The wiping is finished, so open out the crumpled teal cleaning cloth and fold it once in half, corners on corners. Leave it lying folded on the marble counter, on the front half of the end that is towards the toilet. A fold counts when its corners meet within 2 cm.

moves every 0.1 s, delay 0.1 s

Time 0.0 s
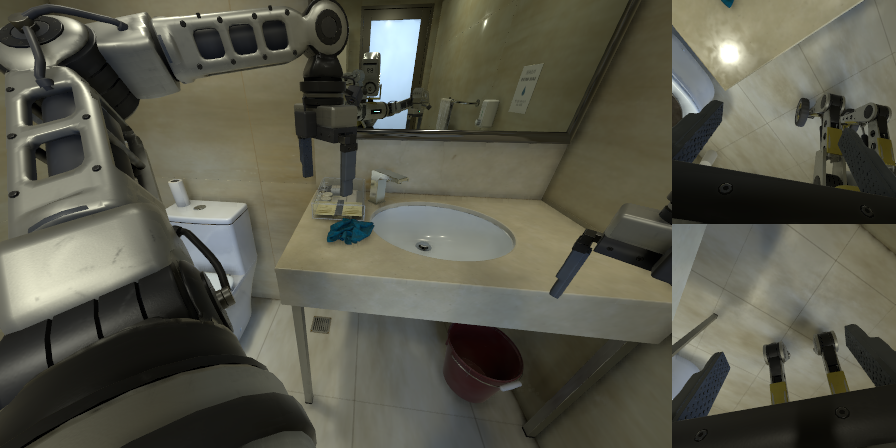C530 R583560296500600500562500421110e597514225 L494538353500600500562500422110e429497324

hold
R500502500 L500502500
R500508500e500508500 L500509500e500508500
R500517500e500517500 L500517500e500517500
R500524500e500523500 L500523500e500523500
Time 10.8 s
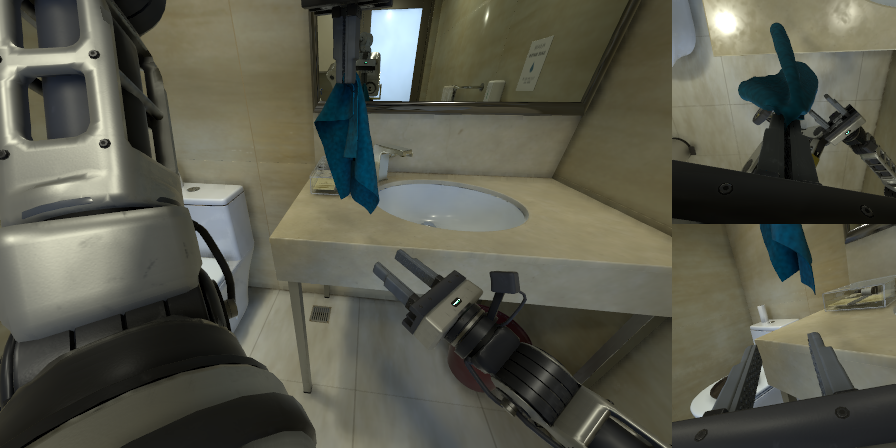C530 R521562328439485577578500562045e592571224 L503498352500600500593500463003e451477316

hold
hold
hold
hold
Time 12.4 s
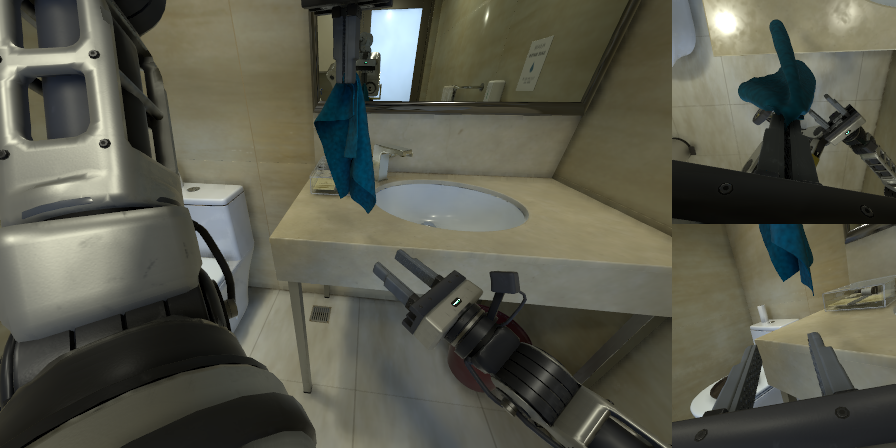C530 R521562328439485577578500562045e592571224 L503498352500600500593500463003e451477316

hold
hold
hold
hold
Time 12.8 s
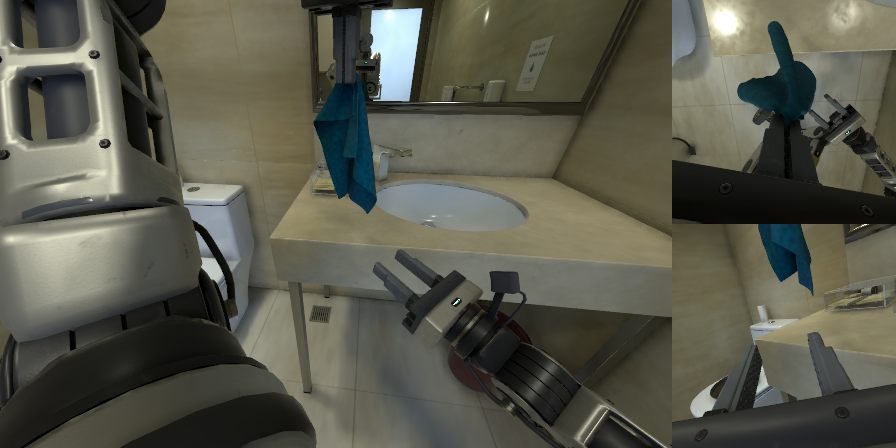C530 R521562328439485577578500562045e592571224 L503498352500600500593500463003e451477316

hold
hold
hold
hold
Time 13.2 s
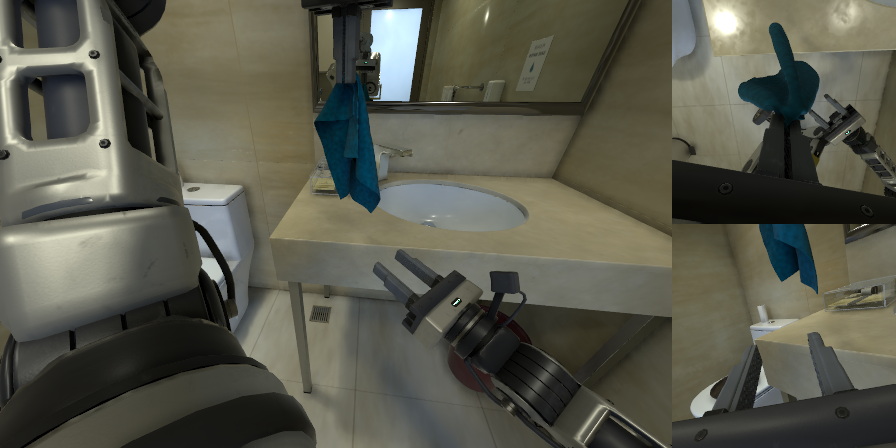C530 R521562328439485577578500562045e592571224 L503498352500600500593500463003e451477316

R502498505501499501500
R504496511502498502500
R508493520504496504500
R511489527506494505497
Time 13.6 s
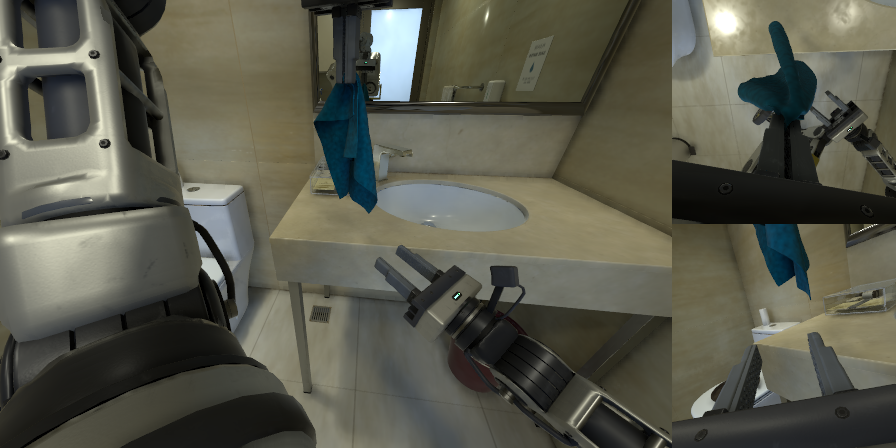C530 R522561331437482576577500564045e592569226 L503498352500600500593500463003e451477316

R510488530506493505500e488473531
R506488530505494504500e482475532
R497488527503497503500e479483528
R487489524502499502500
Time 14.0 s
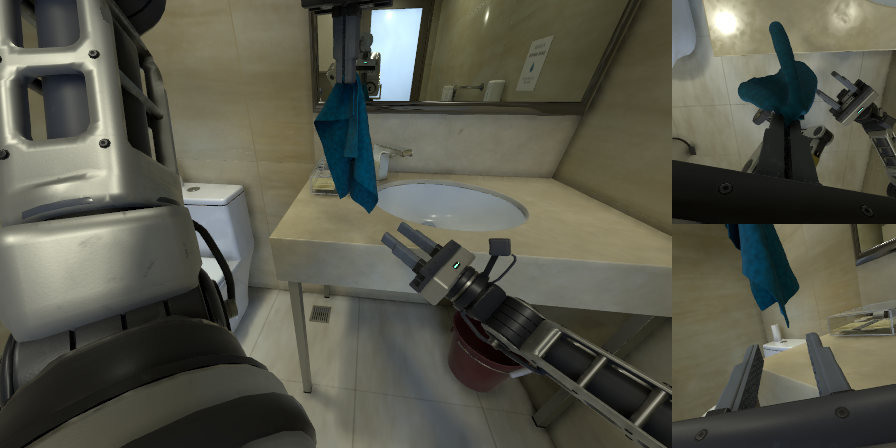C530 R526556344432471568571500571042e586559238 L503498352500600500593500463003e451477316

R482490522
R481491520
R483492517
R486494515
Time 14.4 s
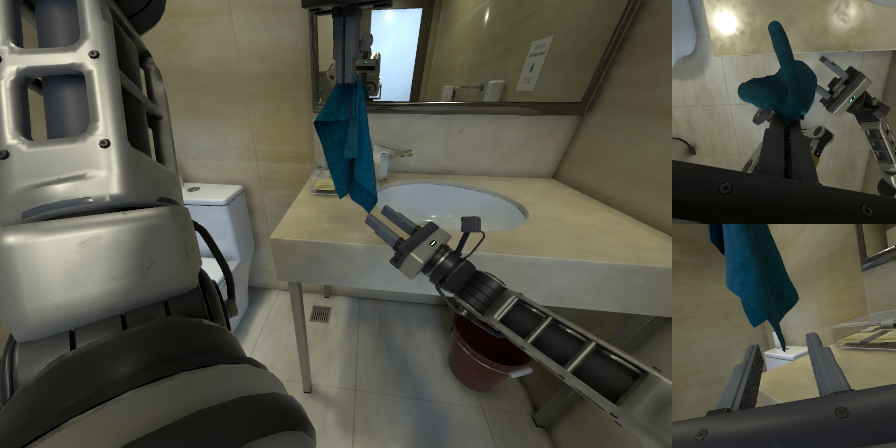C530 R519552352432469567570500571042e576555247 L503498352500600500593500463003e451477316

R491496511
R494498506
hold
hold
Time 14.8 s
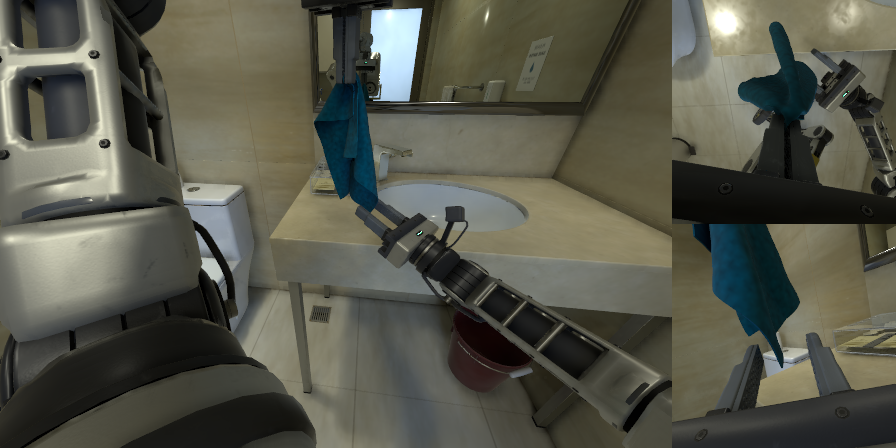C530 R514550357432470567570500571042e570554252 L503498352500600500593500463003e450477316

R500500500
hold
R500500500500500500460
R500500500500500500460
R500500500500500500470
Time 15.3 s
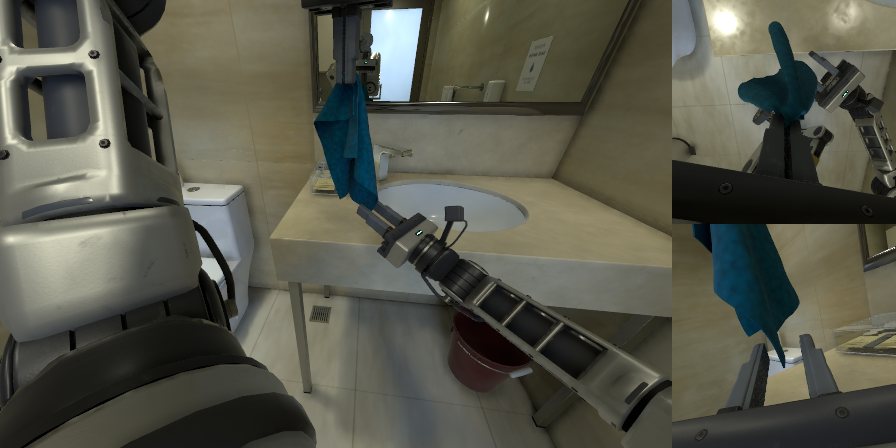C530 R514550357432470567570500571015e570554252 L503498352500600500593500463003e450477316

hold
R499499500499500499500 L499501502
R498496499498500499500 L497503506
R496492498497501498500 L494507512
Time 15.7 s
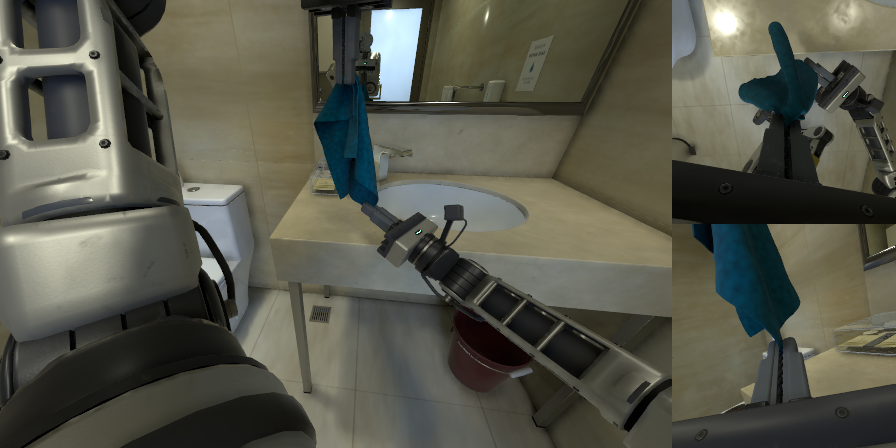C530 R514550357432471567570500571002e570553252 L503498353500600500593500463003e450477316

R492488496496503496500 L490511519
R489484495494503495500 L486516525
R487481493492503494500 L484519531
R487479492492504493500 L483520534
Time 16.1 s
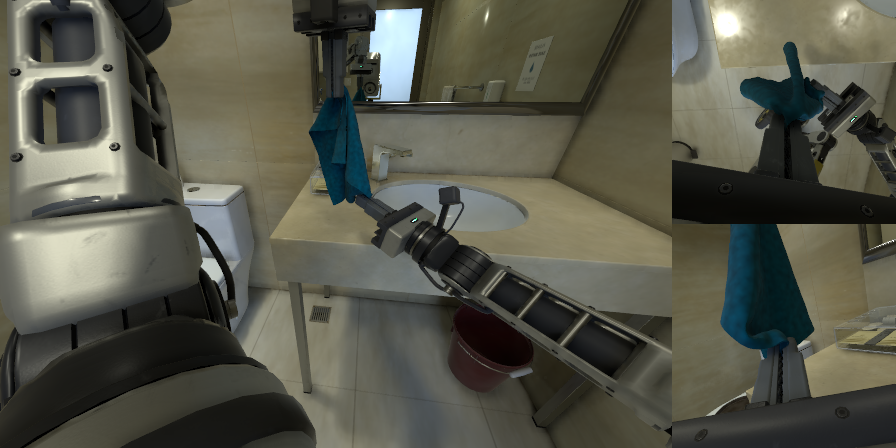C530 R511545355433478571573501569002e574549250 L499503360500600500593500463003e449480319

R486478492492504493500 L482521535
R486478493492504493500 L482521534
R486479493491504493500 L483520533
R487479492491505493500 L483520533
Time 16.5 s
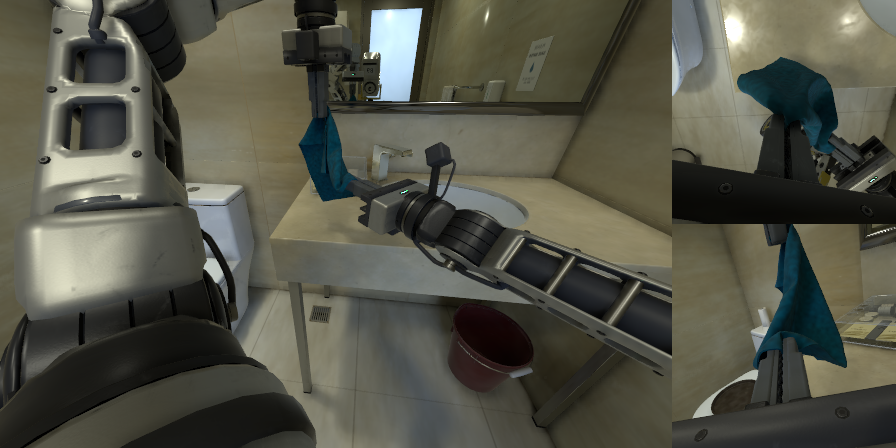C530 R505536352436494577577501564002e578539249 L491511375500600500593500463003e447486325

R487479492492505493500 L482520534
R487480492493504494500 L483520532
R488482493493503495500 L486517528
R491486495494503495500 L489513522
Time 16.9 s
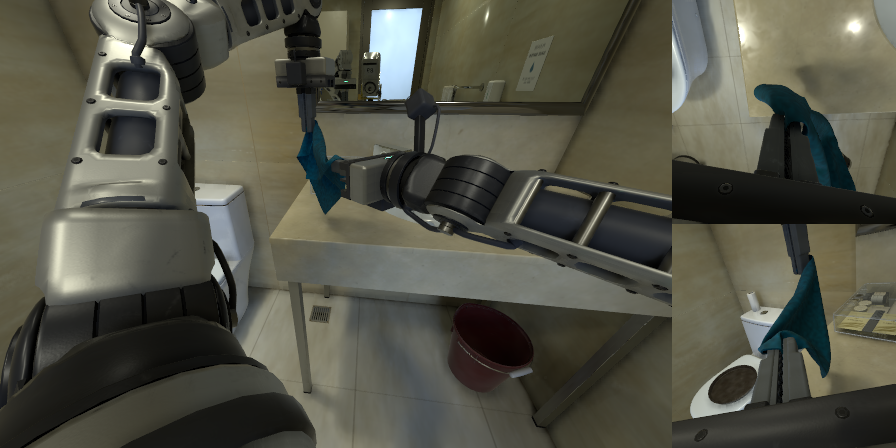C530 R500527349441509580581501559002e577523248 L484520389500600500593499463003e449491331

R494491497496502497500 L492509515
R497495498498501498500 L496505508
L499501503
hold
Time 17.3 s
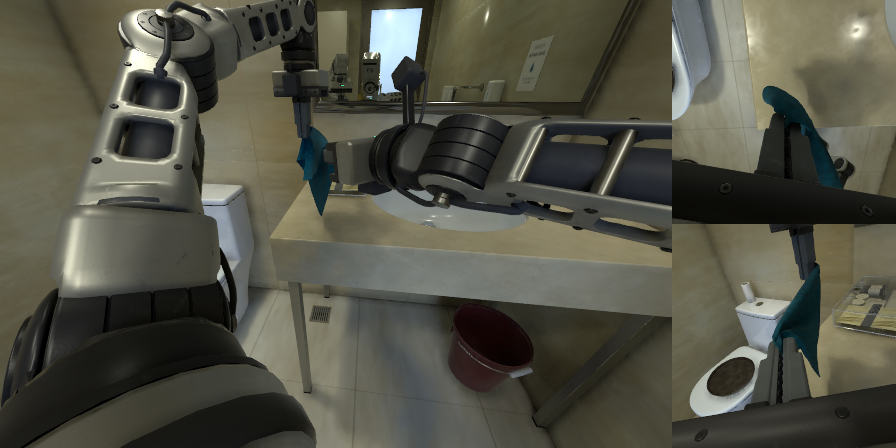C530 R497523347445518581583500556002e573511247 L480524396500600500593500463003e452494334

hold
hold
hold
L500500500
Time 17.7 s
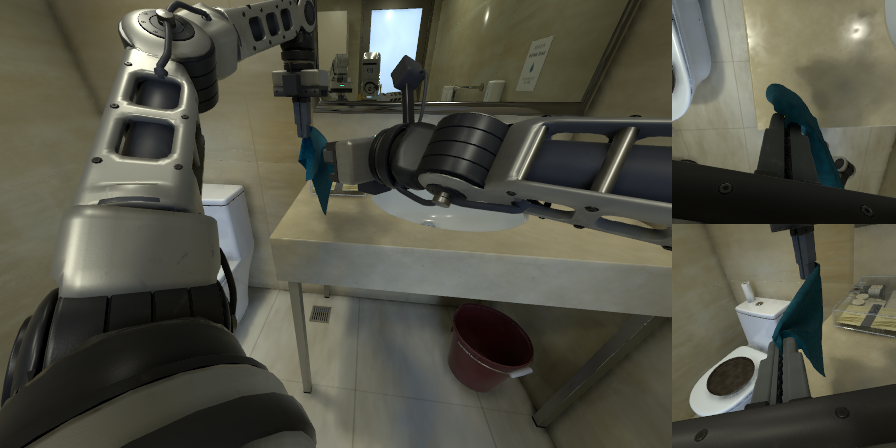C530 R497523347444518581582500557002e573511247 L480524396500600500593500463003e452494334

R501499499
hold
hold
hold
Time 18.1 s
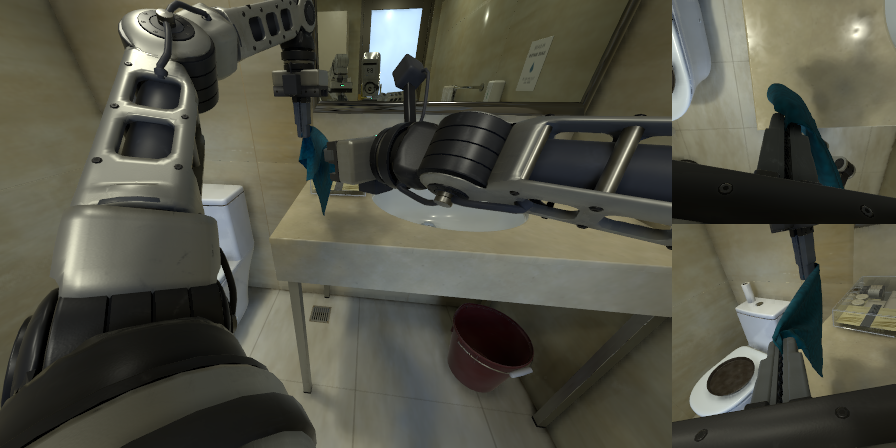C530 R497523347444518581583500556002e574511247 L480524396500600500593500463003e452494334

hold
hold
hold
hold
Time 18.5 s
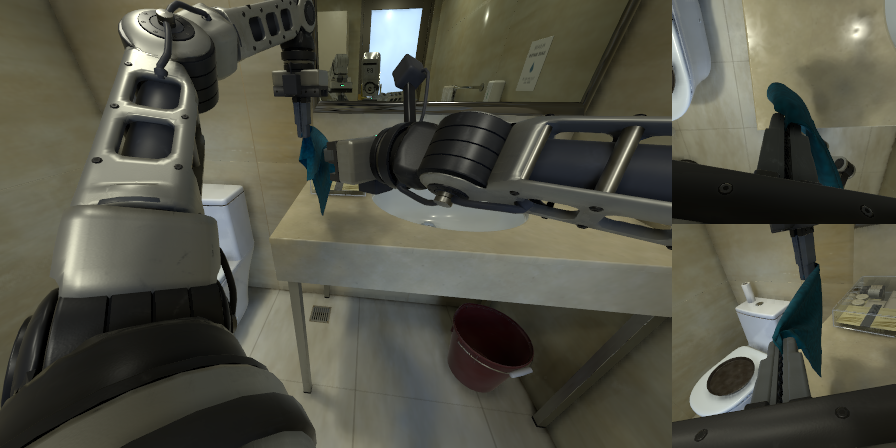C530 R497523347444518581583500557002e574511247 L480524396500600500593500463003e452494334

hold
hold
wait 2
R501504500 L502505500
R503510500 L504511500
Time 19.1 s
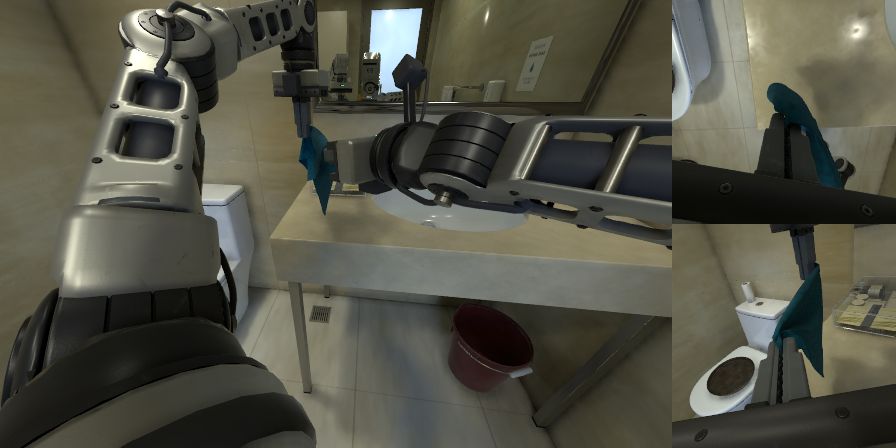C530 R497523347444518581582500557002e574511247 L480524396500600500593500463003e452494334

R508519500 L507519500
R512526500 L511526500
R517530500 L516531500
R520530500 L520531500
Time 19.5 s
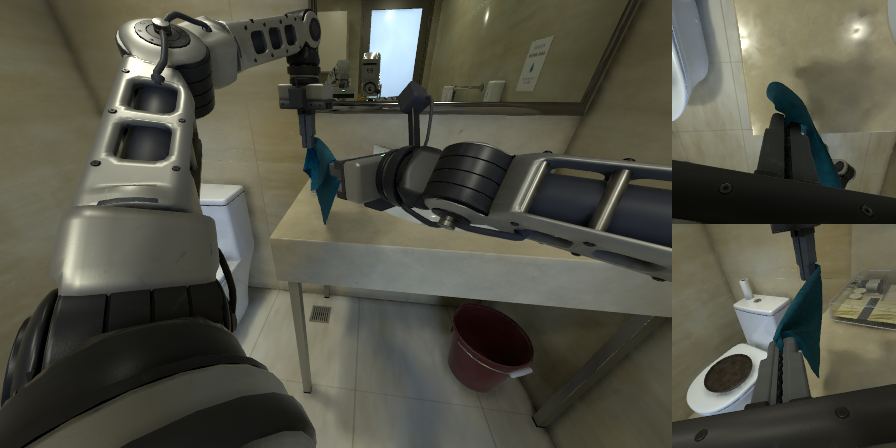C530 R500530347444518581582500557002e577518247 L483532396500600500593500463003e450496334

R524528500 L524531499
R527528500 L527531500
R528528499 L528531500
R528528499 L528530499
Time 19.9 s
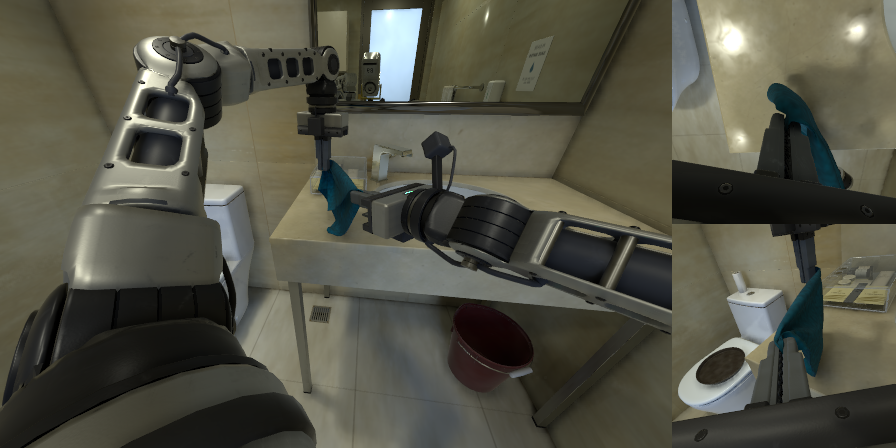C530 R510542347444518581583500556002e584527245 L493546396500600500593500463003e452499337

R527527500 L527530499
R527526500 L526529500
R526525500 L525529500
R524524500 L524526500
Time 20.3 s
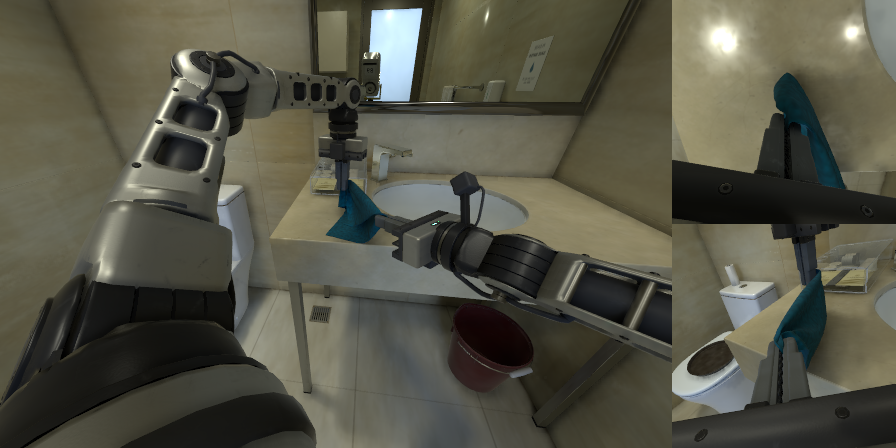C530 R520553347444518581582500557002e588533241 L503557395500600500593500463003e459502340

R517518500 L518520500
R511511500 L511512500500500500523
R505505500 L505504500
L502498500e503497498
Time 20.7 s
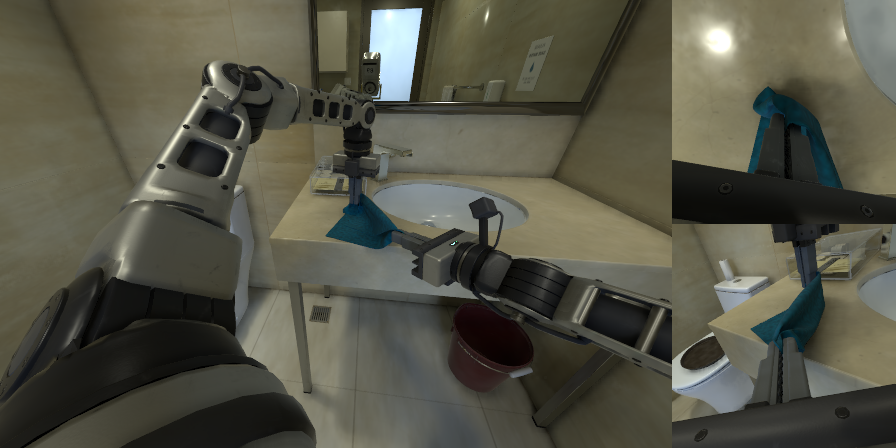C530 R529562346444518581582500557002e590535239 L512567395500600500593500463011e465505342

L500495500e502495498
L500492500
R500500500 L499488500
L499483499
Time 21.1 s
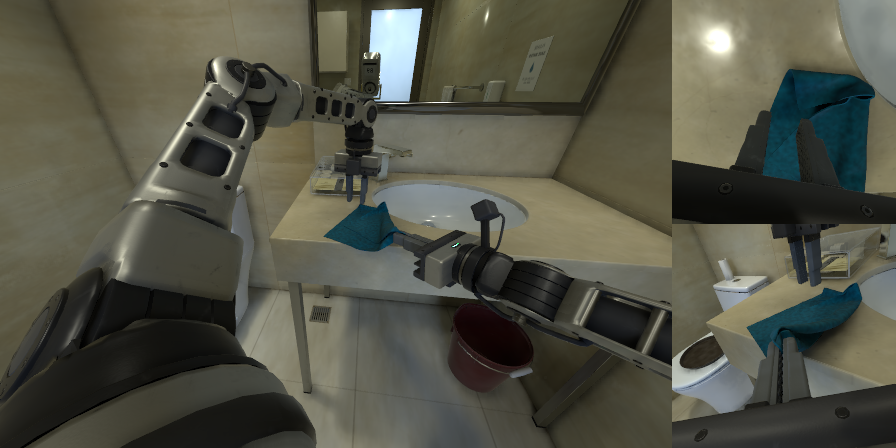C530 R529562347444518581582500557002e591535239 L513566396500600500593500463026e466503341

L497481497500503500500
L493484494500507500497
L484490488500515500500
L477497481500522500500
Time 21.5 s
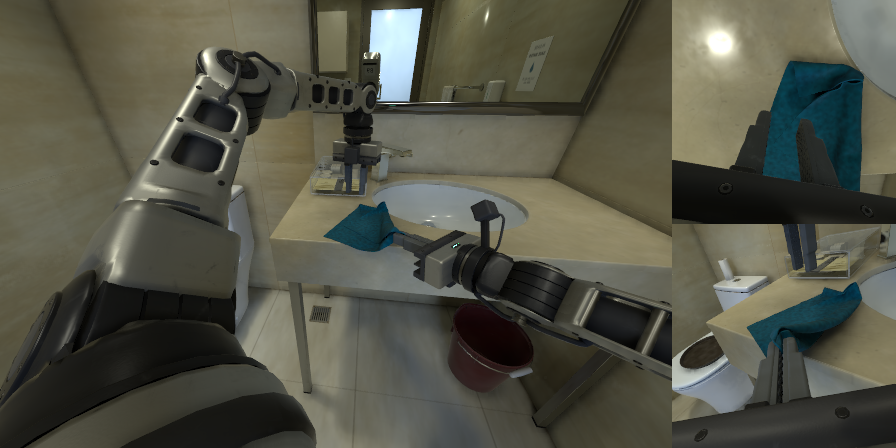C530 R529562346444518581582500557002e591535239 L511559394500600500591500458022e464501340

L473504477500526500500
L473510476499526500500
L480510482499520500500
L488508489500513501500
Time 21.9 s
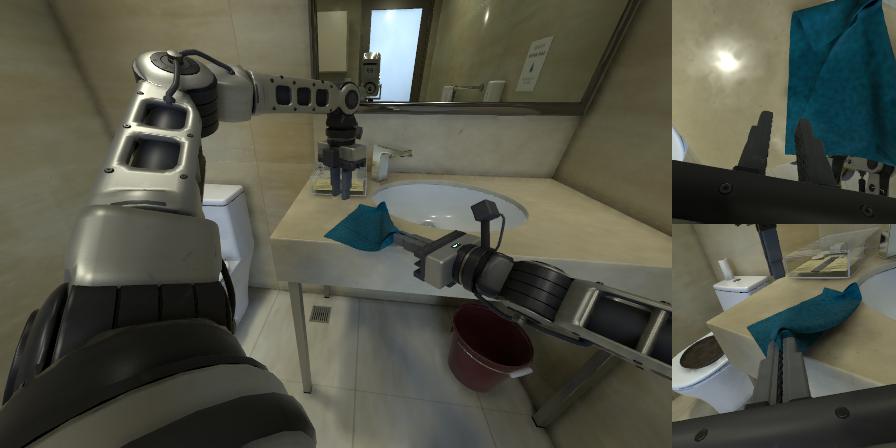C530 R530562346444518581582500557002e591535239 L501560385501600500571500429023e446503337

L495504495500506501500
L498501498
hold
L500500500
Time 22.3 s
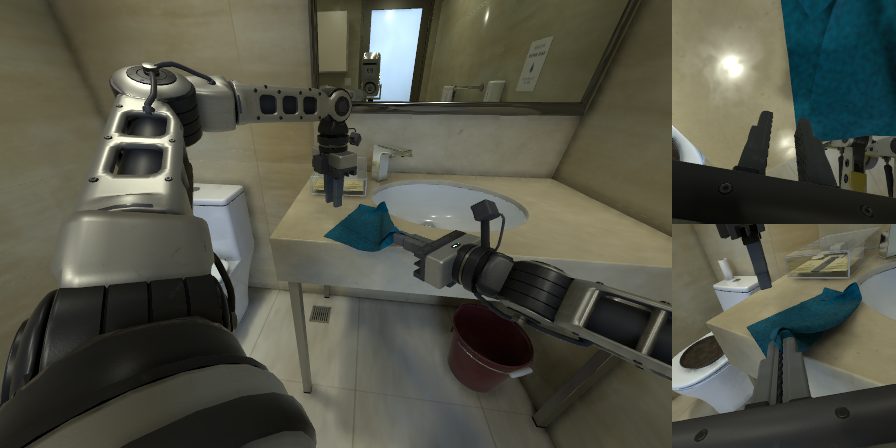C530 R529562346444518581582500557002e591535239 L497562382500600500562500421023e441506337

L500501500
R500499500 L499502497500503500500
R500498500 L499505492500507500500
R500497500 L498509486500512500500
R500497500 L497514480500516500500
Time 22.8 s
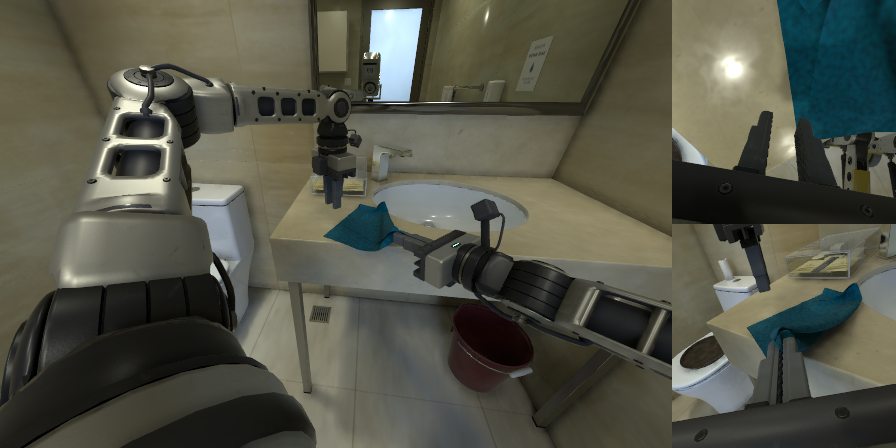C530 R529562346444518581582500557002e591535239 L497563381500600500558500418023e440506337

R500498500 L496516477500519500500
R500498500 L497517477500520500500
R500497500 L498517482499516500500
R500497500 L498518487499511500500
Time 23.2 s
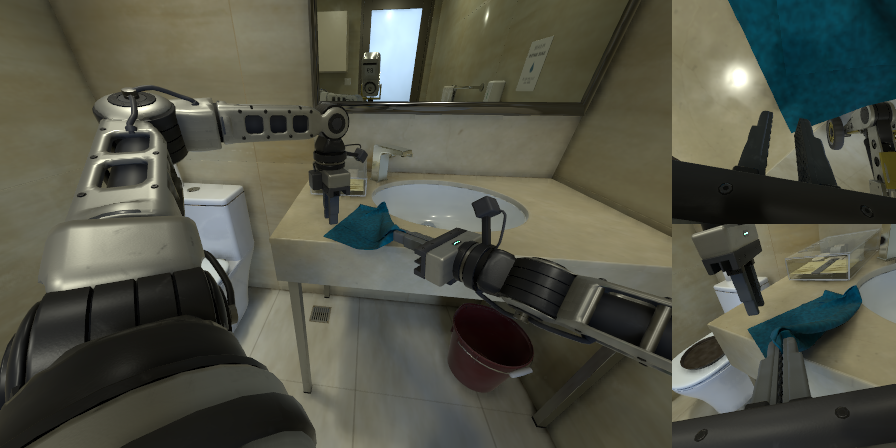C530 R529561346444518581582500557002e591534239 L496569371500600501534500406023e433513336

R500497500 L499515493500506500500
R500497500 L499512497
R500497500 L500508499
R500498500 L500505500
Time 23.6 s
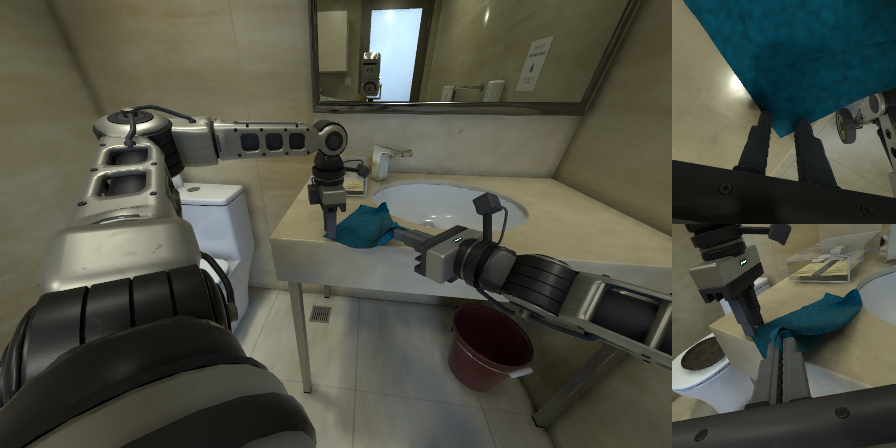C530 R529560346444518581583500556002e591533239 L495575368500600500524500403023e431518336

R500498501 L500504500499500500497
R501498501 L500504500499500500490
R500497500 L500504500500500501490
R500497500 L499504500500500501494
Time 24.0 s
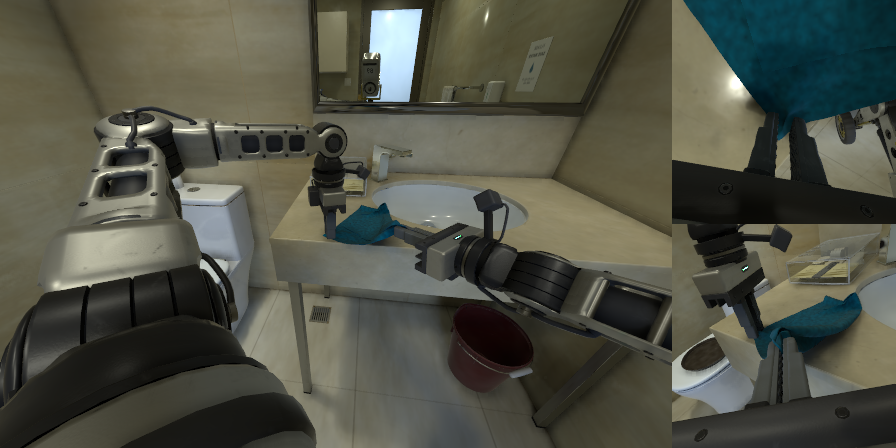C530 R529559347444518581582500557002e590532239 L496576368501600500524500403013e431518336

L499504500500500500495
R500499501
R500499501
hold
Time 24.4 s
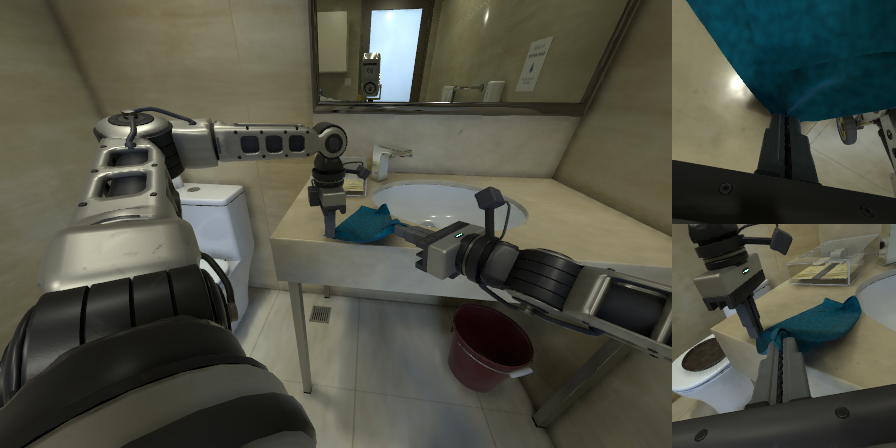C530 R529558346444518581583500557002e591531239 L496576368501600501524501403002e430518336

hold
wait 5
R498498501498501503500 L497500500
R495494501496502506500 L493494500499499501500
R491488501494503511500 L487482500
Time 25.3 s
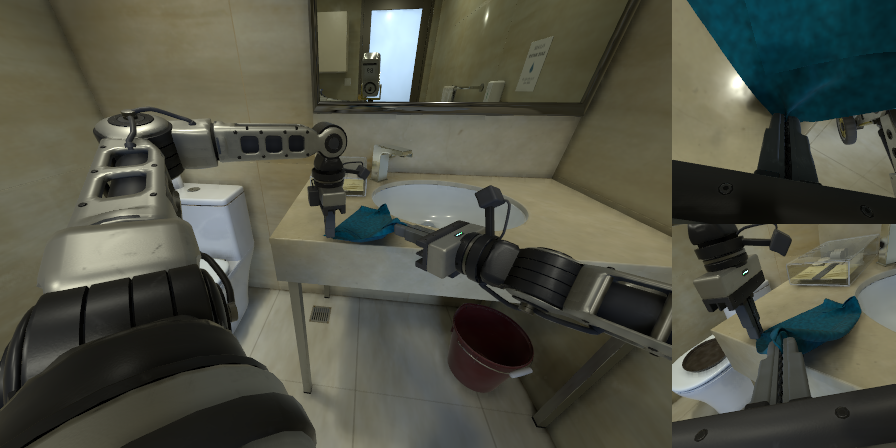C530 R529557347444518581583500556002e590531239 L495576368500600501524500403002e430519336

R489483501491503515500 L483470499500499500500
R486478502487504520500 L479462499e487507493
R483475503485505523500 L475458499500499500500e488487488
R482474503485505524500 L473456498e487467480
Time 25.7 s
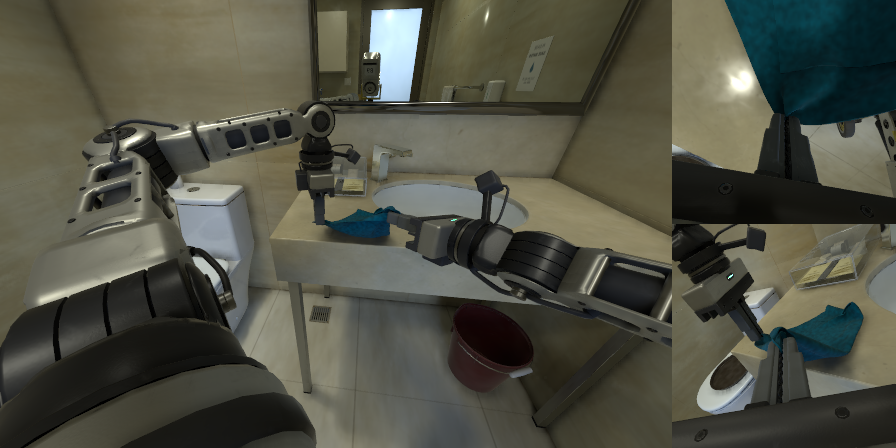C530 R525550347445517582582527550002e589527240 L488565367500600500525500403002e426523334

R483473502485505524500 L472455498500498501500e488456474
R483474502485506524500 L473456498e492454471
R482475502485506523500 L473458498e495460472
R483478503485505524500 L474464499500499500500e496469474
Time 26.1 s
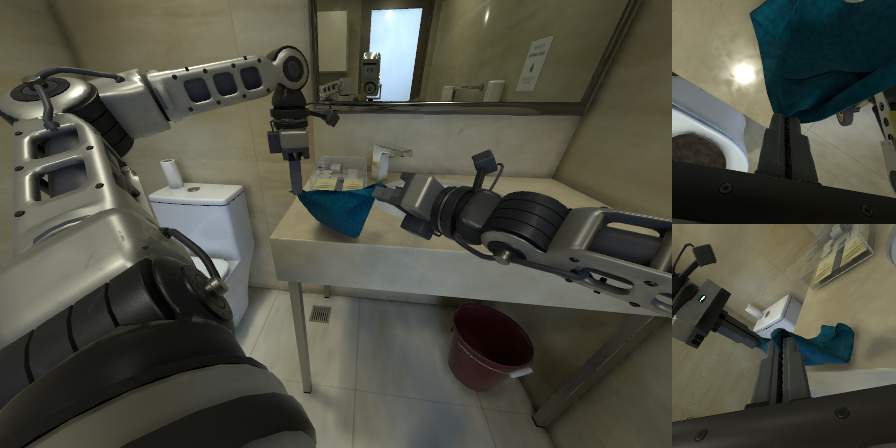C530 R517539348445516582569564533002e586524242 L477546367500600500527500404002e421507324

R482481503485505524500 L474470499e498473475
R482485502485505524500 L474477498500499500500e497479477
R482488501485506524500 L474482498e495489482
R481490502485506524500 L473485499500499500500
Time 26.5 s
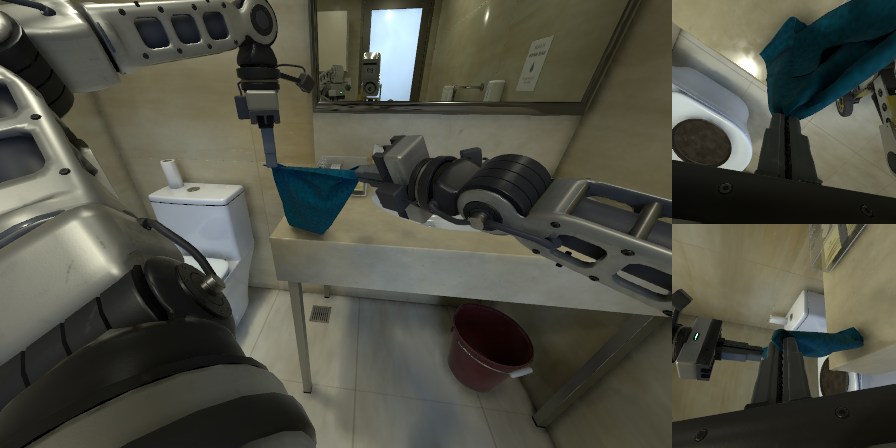C530 R509531349446517582544589511002e582530246 L466532366500600500528500404002e419495313

R481490502485505524500 L473487499500498500500
R481490502485505524500 L474487498e496492486
R482491501485506523500 L474488498500499501500e499488484
R484492501487505521500e485504509 L476488499500499501500
